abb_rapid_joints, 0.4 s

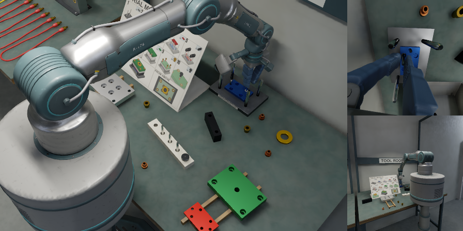R joints 6 83 50 -1 47 -80, 736 -71 73, -1 -1 -100, -97 26 1, 12. Torso joints 438. Base. Camera -175 -593 1156, 43 44 -79, 71 -70 0
MoveAbsJ [5.6,83.2,50.2,-0.9,46.9,-80.1], vmax, fine, tool0;
g_MoveTo 12.3;
Set_torso [438.3];
Set_base [0.0,0.0,0.0];

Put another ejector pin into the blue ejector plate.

MoveAbsJ [6.2,74.1,62.2,-0.9,43.9,-79.3], vmax, fine, tool0;
g_MoveTo 19.2;
Set_base [0.0,-0.1,0.0];
